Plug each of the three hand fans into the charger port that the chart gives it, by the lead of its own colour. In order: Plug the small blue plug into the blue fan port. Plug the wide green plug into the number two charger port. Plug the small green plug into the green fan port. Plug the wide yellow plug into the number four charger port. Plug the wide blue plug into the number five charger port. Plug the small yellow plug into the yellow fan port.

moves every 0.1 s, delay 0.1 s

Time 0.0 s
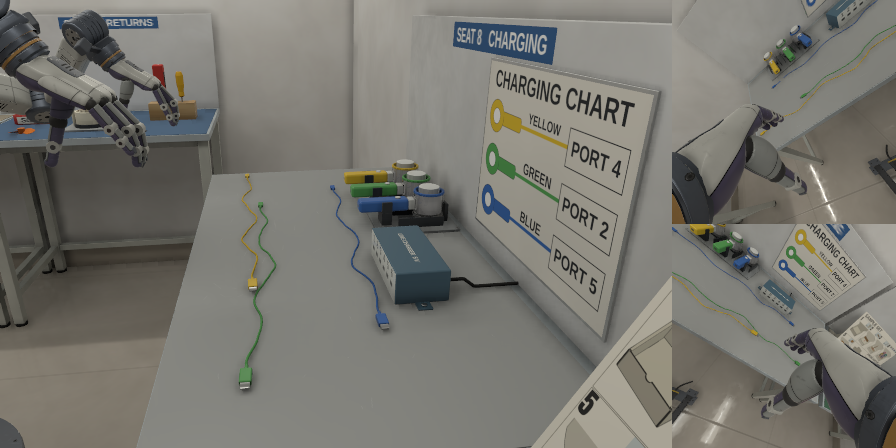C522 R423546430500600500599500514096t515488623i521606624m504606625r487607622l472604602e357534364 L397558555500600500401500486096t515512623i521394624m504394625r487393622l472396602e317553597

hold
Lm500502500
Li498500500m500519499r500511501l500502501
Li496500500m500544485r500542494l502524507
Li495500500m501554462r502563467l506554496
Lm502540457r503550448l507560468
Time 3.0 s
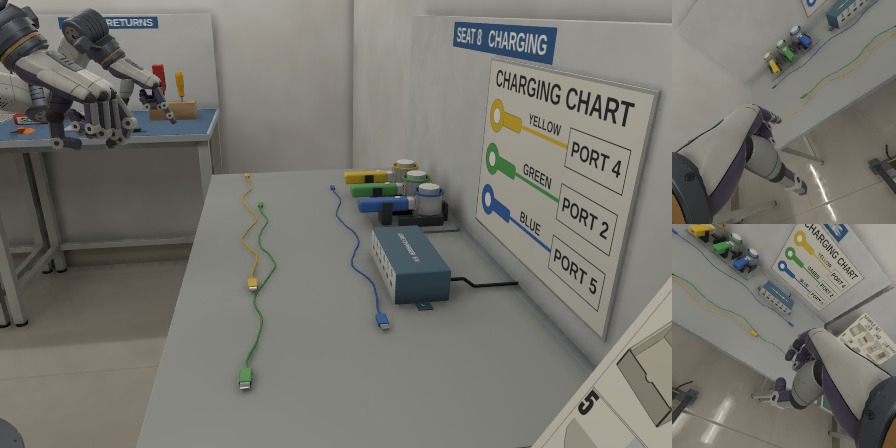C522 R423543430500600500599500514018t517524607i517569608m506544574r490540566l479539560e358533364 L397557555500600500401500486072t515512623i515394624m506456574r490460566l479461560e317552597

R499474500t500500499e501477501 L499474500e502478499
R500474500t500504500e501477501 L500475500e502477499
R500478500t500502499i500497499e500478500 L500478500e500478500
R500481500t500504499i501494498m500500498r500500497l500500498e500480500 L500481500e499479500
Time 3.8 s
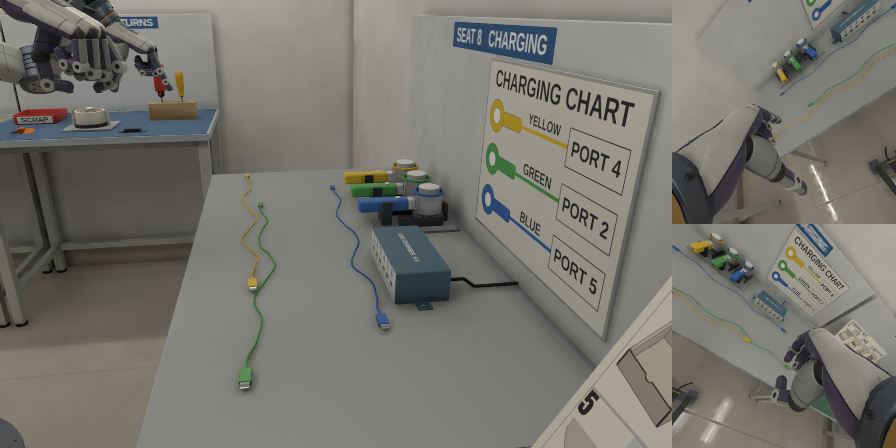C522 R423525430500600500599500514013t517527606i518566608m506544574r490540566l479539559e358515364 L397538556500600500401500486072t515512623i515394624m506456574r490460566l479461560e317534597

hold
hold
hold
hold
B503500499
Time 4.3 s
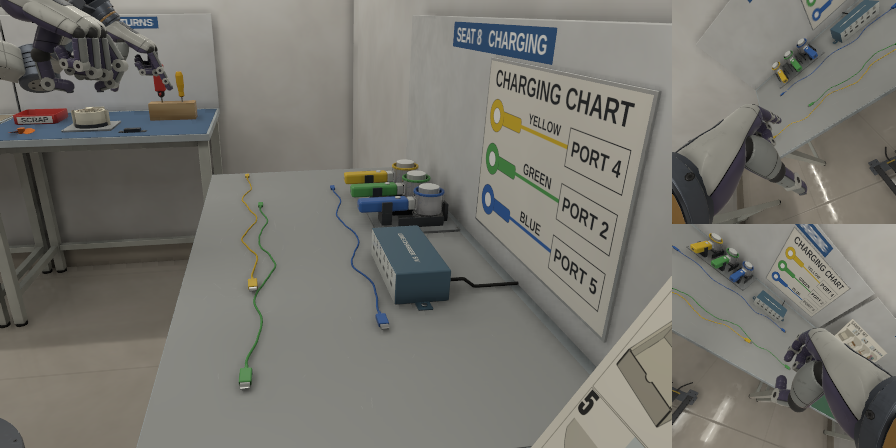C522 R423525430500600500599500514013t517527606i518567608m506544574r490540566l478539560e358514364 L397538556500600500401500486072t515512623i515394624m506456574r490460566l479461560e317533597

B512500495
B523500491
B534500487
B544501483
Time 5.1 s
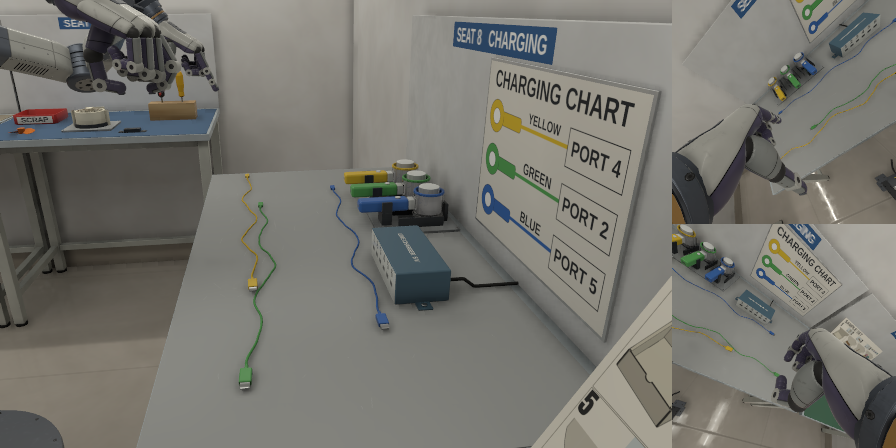C522 R445525423500600500600500507013t517527606i518567608m506544574r490540566l478539560e375514361 L428538550500600500400500494072t515512623i515394624m506456574r490460566l479461560e352533597

B567507473
B566508473
B564508474
B558509476
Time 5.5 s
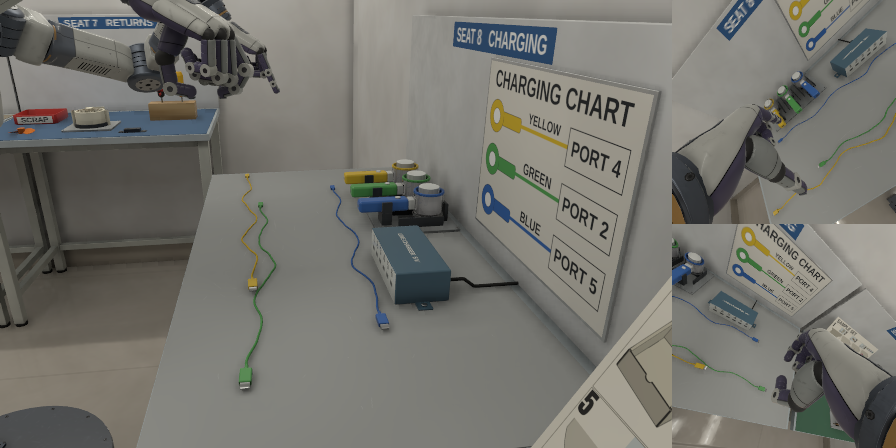C522 R470525414500600500600500498013t517527606i518567608m506544574r490540566l478539560e395514359 L463539543500600500400500502072t515512623i515394624m506456574r490460566l479461560e390533596

B552510479
B546509481
B537507485
B528506488
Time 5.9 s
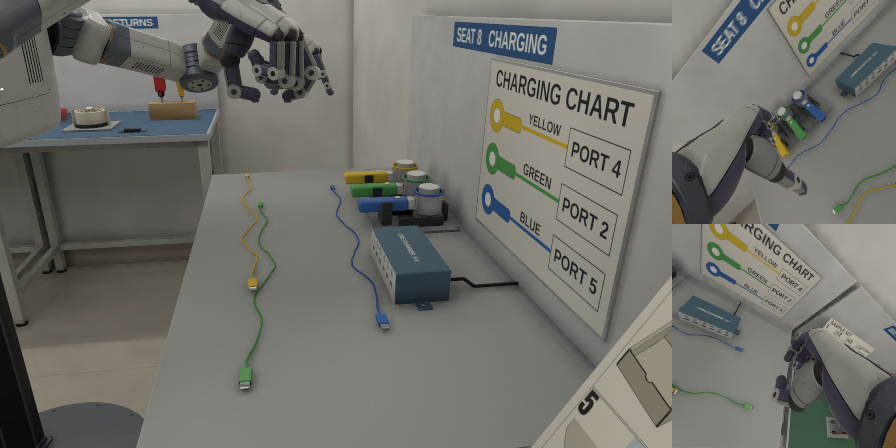C522 R489525408500600500600500492013t517527606i518567608m506544574r490540566l478539560e410514358 L490539536500600500400500508072t515512623i515394624m506456574r490460566l479461560e421533594

B518505492
B508502497
hold
hold
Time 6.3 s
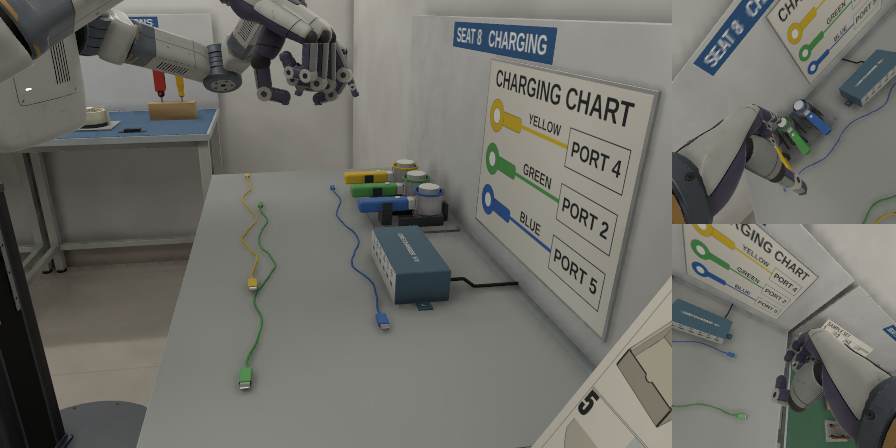C522 R496526405500600500599500489013t517527606i518567608m506544574r490540566l478539560e416514357 L501539534500600500401500511072t515512623i515394624m506456574r490460566l479461560e433533593

hold
hold
hold
hold
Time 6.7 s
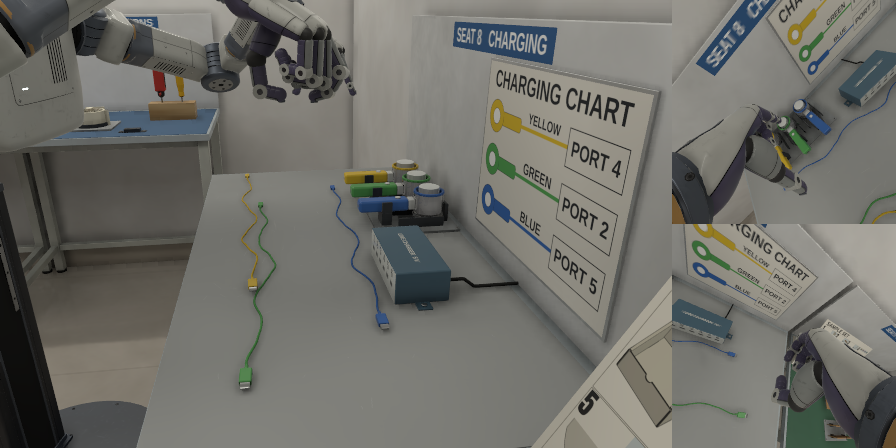C522 R495525405500600500599500489013t517527606i518567608m506544574r490540566l478539560e416514357 L500538534500600500401500511072t515512623i515394624m506456574r490460566l479461560e433533593

R500500502502500500500
R500502507504500500500
R501504512508500499500
R502505517512499499500e497503498
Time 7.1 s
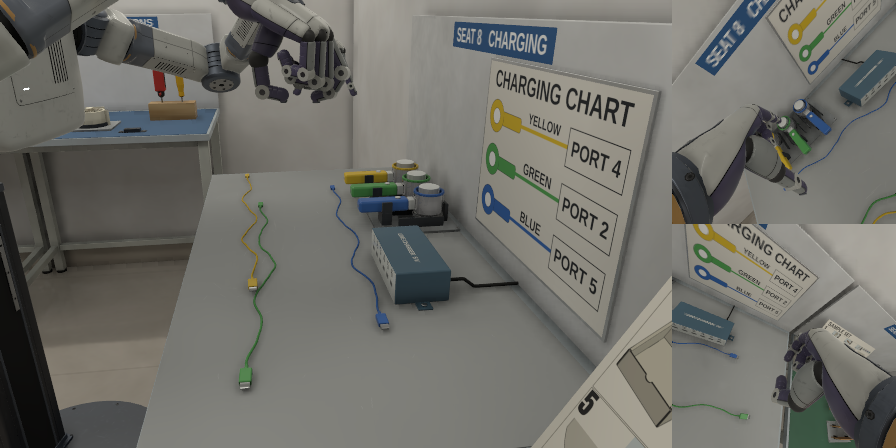C522 R496525407500600503599500489013t517527606i518567608m506544574r490540566l478539560e416514358 L500538534500600500401500511072t515512623i515394624m506456574r490460566l479461560e433533593

R501505522515499499500e496502497
R500505527519500500500e496506498
R499503531523501501500e497507499
R499501534527502502500e495510498
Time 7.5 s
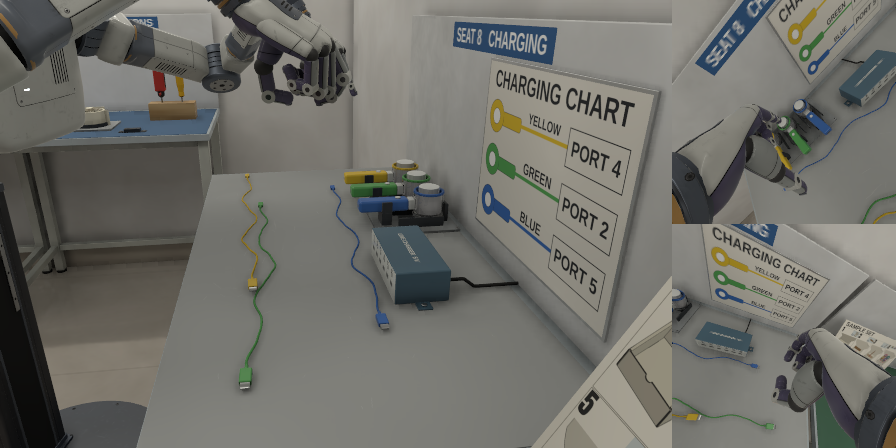C522 R496528417501597524600501490013t517527606i518567608m506544574r490540566l478539560e415516357 L500538534500600500401500511072t515512623i515394624m506456574r490460566l479461560e433533593

R498499536530502503500e495510498
R496494538534503505500e493511497
R495489537538505507500e492513497
R494483534542506510500e491514497
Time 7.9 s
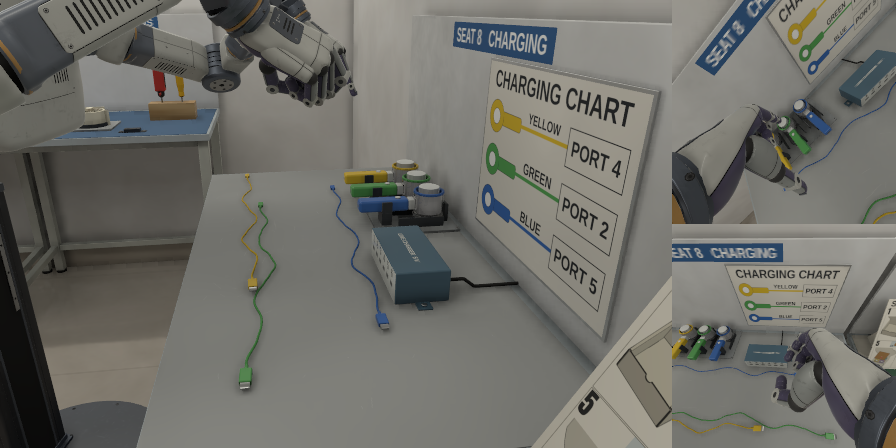C522 R495526434499578563599510490013t517527606i518567608m506544574r490540566l478539560e413520356 L500538534500600500401500511072t515512623i515394624m506456574r490460566l479461560e433533593

R495478529544507512500e491512497
R497472523546508515500e491512497
R500470514548508519500e490514497
R503469505551509522500e490514498
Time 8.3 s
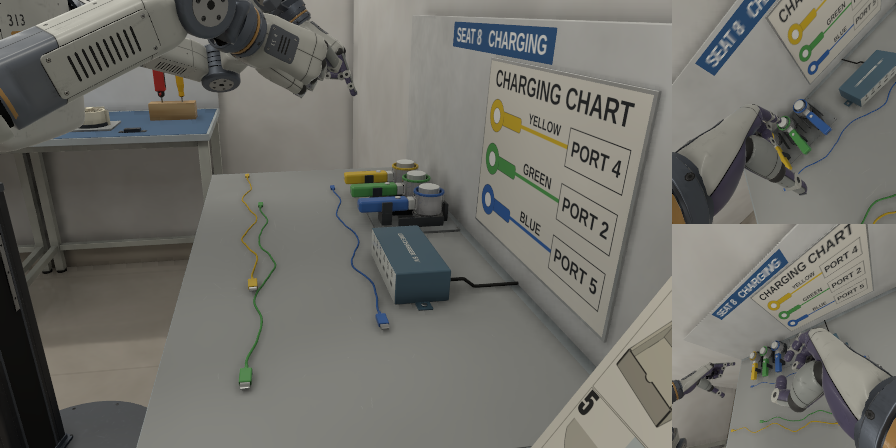C522 R493515449498524597594533493013t517527606i518567608m506544574r490540566l478539560e409526355 L500538534500600500401500511072t515512623i515394624m506456574r490460566l479461560e433533593

R508470495553510525500e490514498
R512475485554510528500e490514499
R516483474555510530500e490513499
R519492465556510531500
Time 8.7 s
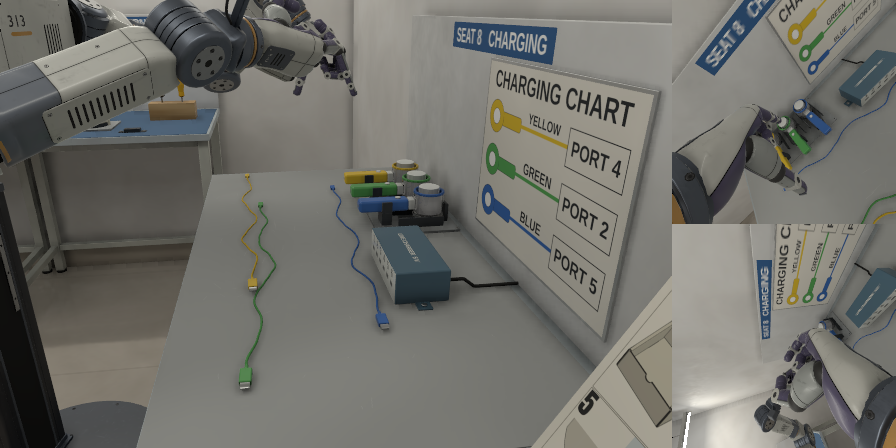C522 R497499447517452586577561519013t517527606i518567608m506544574r490540566l478539560e405531354 L500538534500600500401500511072t515512623i515394624m506456574r490460566l479461560e433533593

R521505459557510532500
R522517455559510534500
R520531453559511534500e491514502
R516544454558512532500e492511501
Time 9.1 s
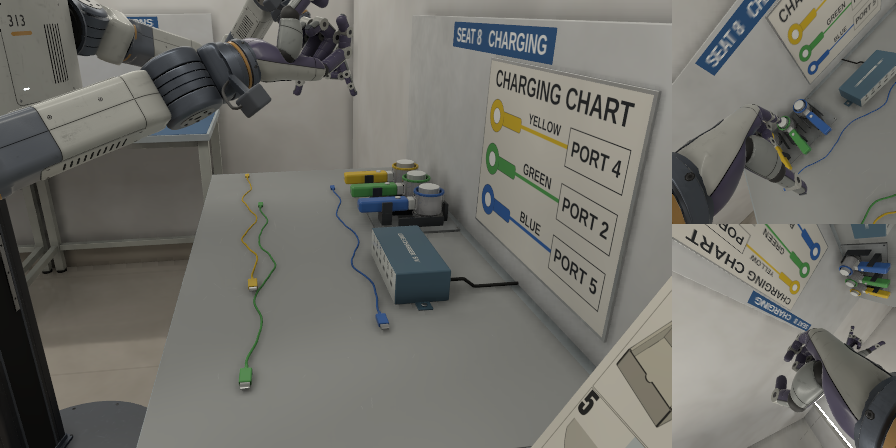C522 R507499427559422521553557563013t517527606i518567608m506544574r490540566l478539560e401538355 L500538534500600500401500511072t515512623i515394624m506456574r490460566l479461560e433533593

R509554457556514530500e492513502
R502562461553516529500e491515503
R495569466550518528500e491513503
R487572472546519526500e491512503
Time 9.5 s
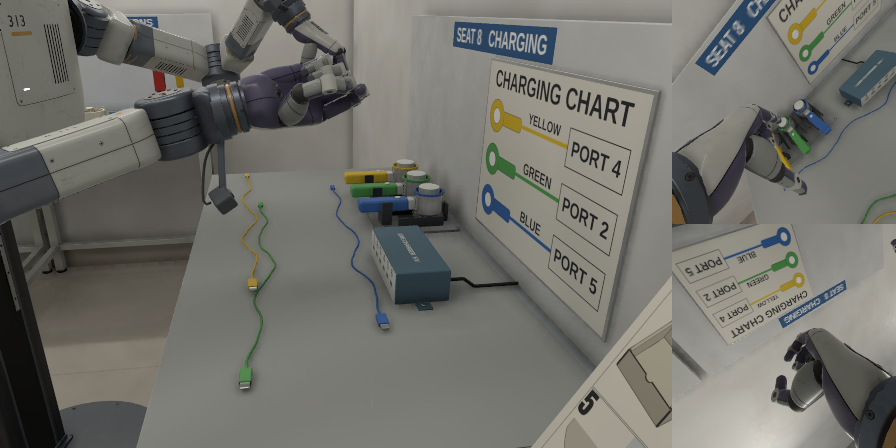C522 R513523406583468456551515585013t517527606i518567608m506544574r490540566l478539560e397543355 L500538534500600500401500511072t515512623i515394624m506456574r490460566l479461560e433533593

R479570478542520524500e492511503
R474567483538522523500e492510502
R470562488533522521500e493509502
R468554492528521519500e494508502
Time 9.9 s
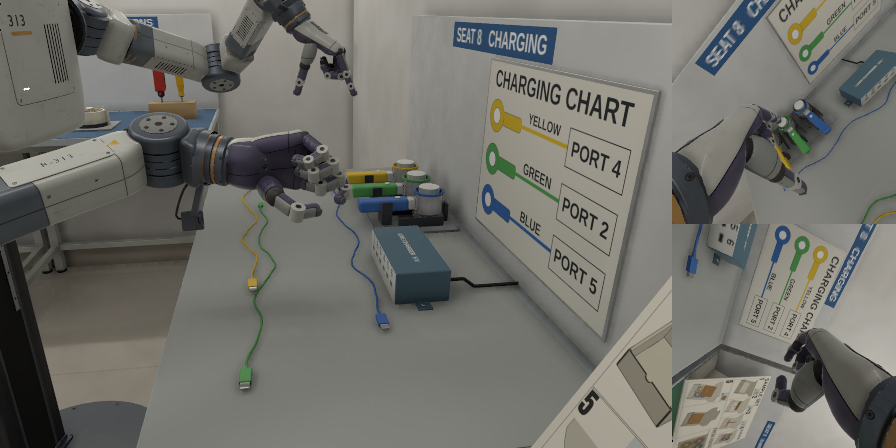C522 R504556395566534433574487566013t517527606i518567608m506544574r490540566l478539560e393548356 L500538534500600500401500511072t515512623i515394624m506456574r490460566l479461560e433533593

R467548494524521517500e494508502
R469538495520520515500e494506502
R471532496517519513500e495506502
R476523496514516510500
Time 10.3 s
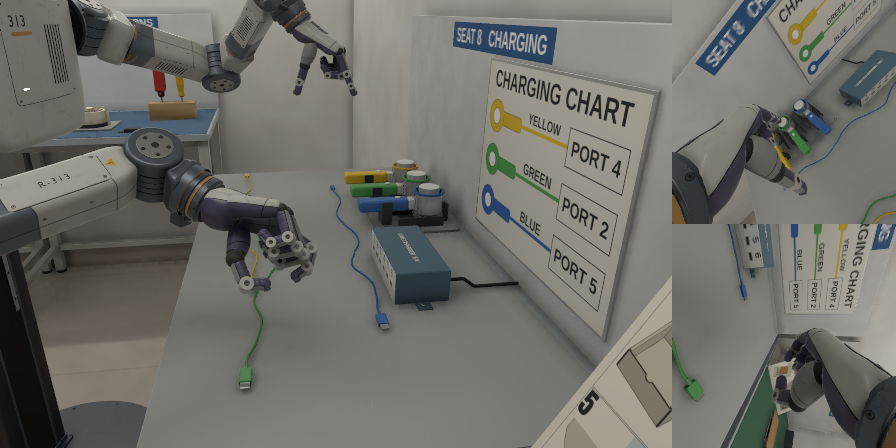C522 R489578392532571438593489535013t517527606i518567608m506544574r490540566l478539560e390551357 L500538534500600500401500511072t515512623i515394624m506456574r490460566l479461560e433533593

R481517497511513508500
R485512498508510506500
R490508499505507504500
R495504500
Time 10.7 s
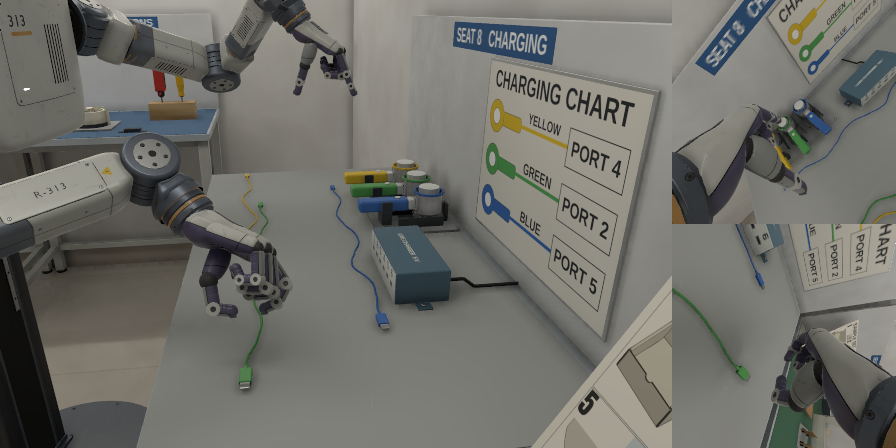C522 R479587391511584447599496514013t517527606i518567608m506544574r490540566l478539560e388553358 L500538534500600500401500511072t515512623i515394624m506456574r490460566l479461560e433533593

R499502500500501501500
R500500500
hold
hold
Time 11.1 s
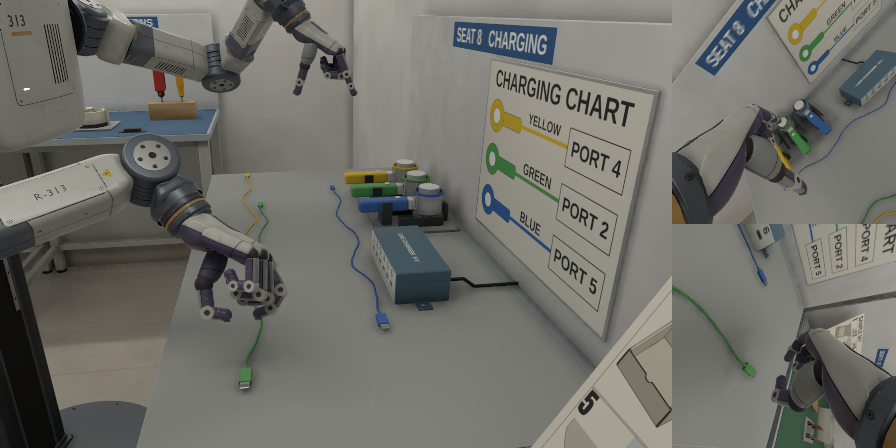C522 R477588391508585448599498511013t517527606i518567608m506544574r490540566l478539560e388554358 L500538534500600500401500511072t515512623i515394624m506456574r490460566l479461560e433533593

R500501500 L500504507499499500500t500490502i500510502
R500502500 L500511516499498499500t500488502i500511502
R500504500 L500522530498496499500t500487501i500513500
R500505500 L499531542498495499500t500491497i500511493
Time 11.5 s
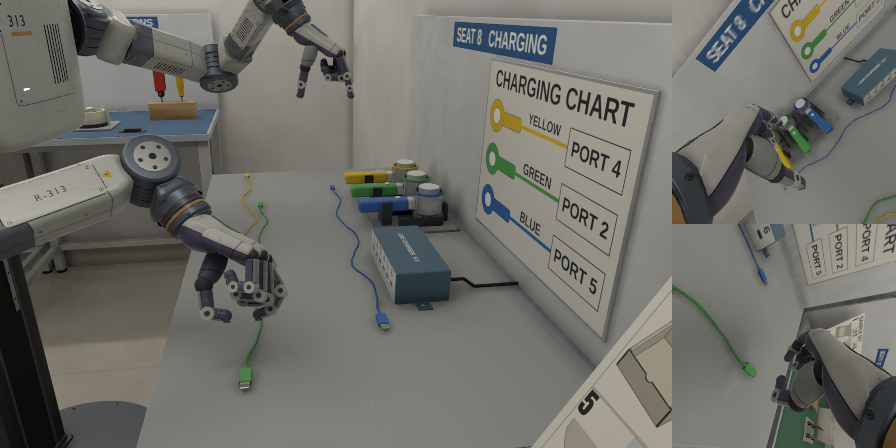C522 R477589391508585448599498511013t517527606i518567608m506544574r490540566l478539560e388554358 L500540537500600499400501509059t515504625i515403626m506456574r490460566l479461560e430534596

R500506501 L499536547497495499500t500491492i500511488
R500506501 L500539546497495498500t500489485i501511484
R500507500 L501540543498495498500t501490485i501510489
R500507499 L501541541498495498500t501489489i501510494
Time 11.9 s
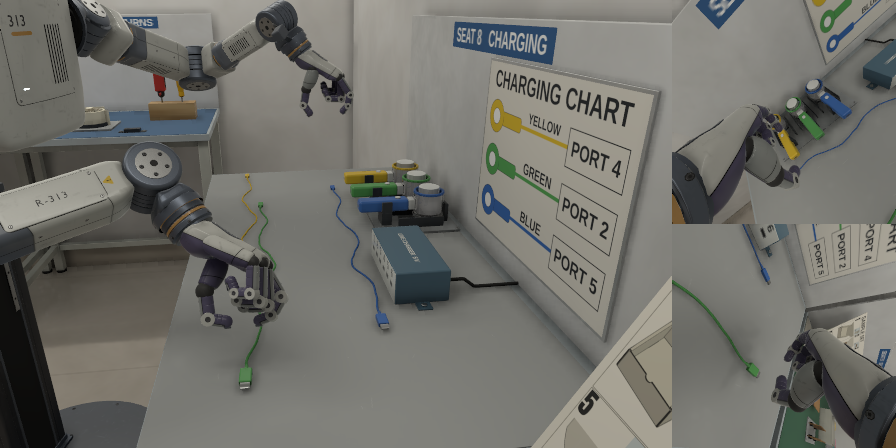C522 R477591391508585448599498511013t517527606i518567608m506544574r490540566l478539560e387555358 L500555555502600495400502502037t516490617i516420613m506456574r490460566l479461560e413534607

R500507500 L501543540497495498500t501489495i501509498
R500506500 L500545538497495499500t501490499i501505500
R500506500 L500548535498495499500t501491500i501505500
R500506500 L500550531498495498500t500497500i499500500
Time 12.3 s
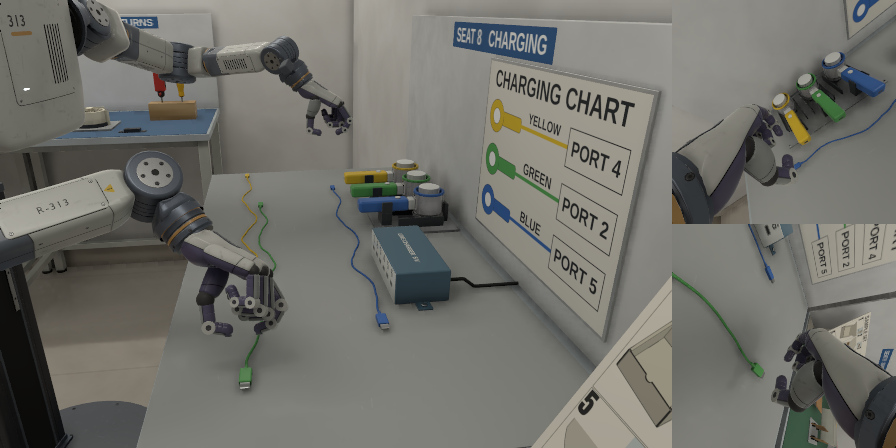C522 R477594391508585448599498511013t517527606i518567608m506544574r490540566l478539560e386556359 L501574573505600491400504494017t517476606i517431607m506456574r490460566l479461560e400532614

R500506500 L500546524498496498500t499502499i500505498m500500499r500500499l500500499
R500505500 L500541518t500501500i500503500m500500501r499500500
R500503500 L500530511t500498500m500500501e499508497
R500502500 L500519505500499500500i500500501e500505498
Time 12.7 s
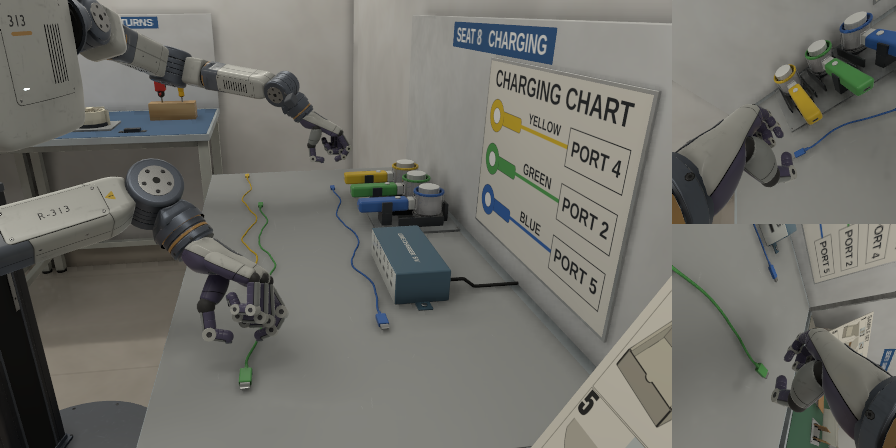C522 R477596391508585448599498511013t517527606i518567608m506544574r490540566l478539560e386556359 L501594584507599489401506489013t517474606i518435607m506457574r490460566l478461559e396535614

L501507502t501493497i501507497m500500498r500500499l501500499
L500503500t500499500i500501500m500499500r501500500l501500500
Lt500497499i500503499m500500499r501500499
Lt500502501i499497501m500500501r500500501l500500501
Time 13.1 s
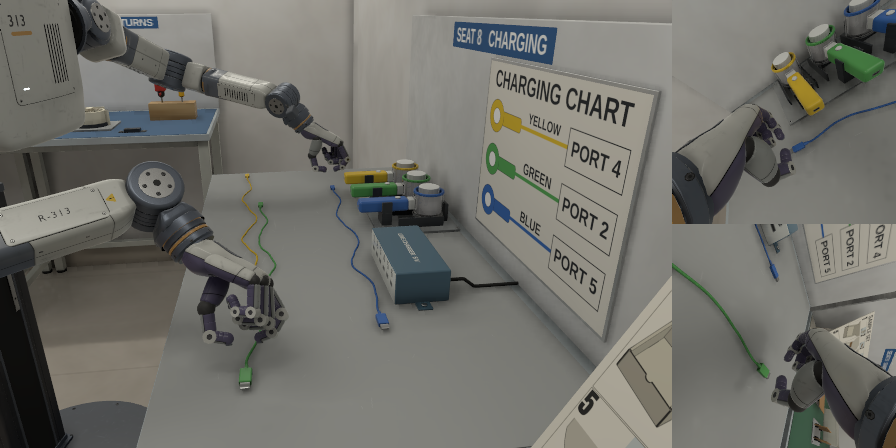C522 R477597391508585448599498511013t517527606i518567608m506544574r490540566l478539560e386556360 L501599585507599489401506488006t517469605i518439606m506457573r490460565l479461559e396536613

R500501500
R500504500 L501503496
R500509502 L503507492i500499501
R500515503 L505512488
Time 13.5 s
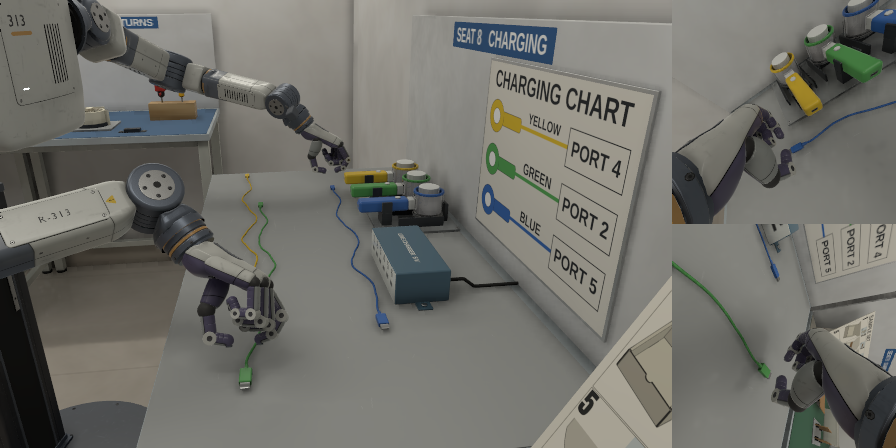C522 R477598391508585448599498511013t517527606i518567608m506544574r490540566l478539560e386557360 L501600584507599489401506488009t517470606i518436607m506457574r490460566l479461560e396537613

R499519504501500500500e499504503 L505516486
R499519503 L504517488500500499500
R500516501 L503516492
R500512501 L501513496
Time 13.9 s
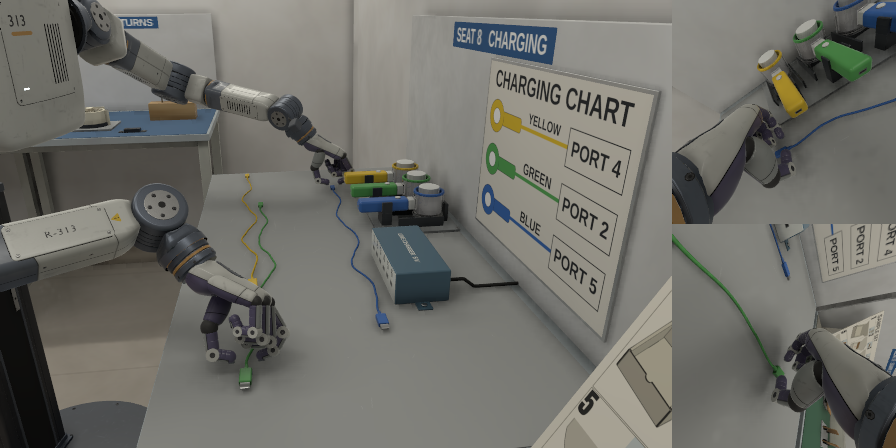C522 R477606392508585449599498511013t517527606i518567608m506544574r490540566l478539560e385559361 L503606579508599489401506488009t517470606i518435608m506457574r490460566l479461560e398544609

R500506501 L500508498
R500503500 L500504500
hold
hold
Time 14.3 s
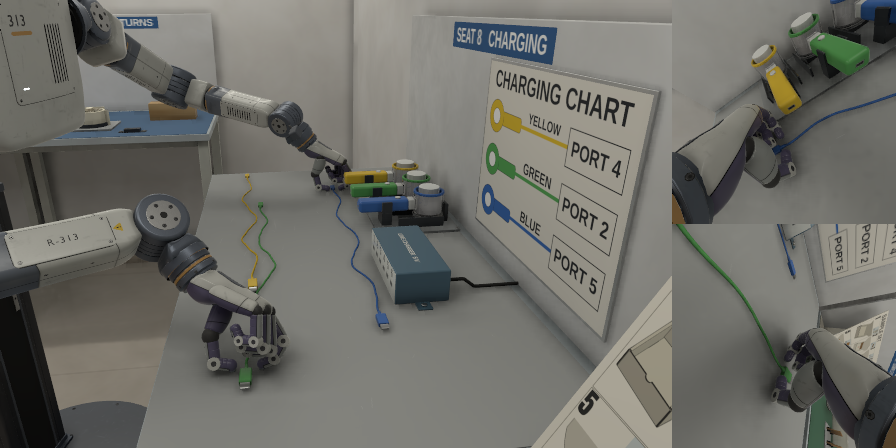C522 R477608393508585449599498511013t517527606i518567608m506544574r490540566l478539560e385560362 L504609578508599489401506488009t517470606i518435608m506457574r490460566l479461560e399546608

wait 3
R500501500 L500501500
hold
R500502500 L500502501
R500503500t500505500i500495500 Lt500496501i500505500
Rt501505500 L500502500
Li501505500
Rt501502500i501495500 Lt500497500i501505500
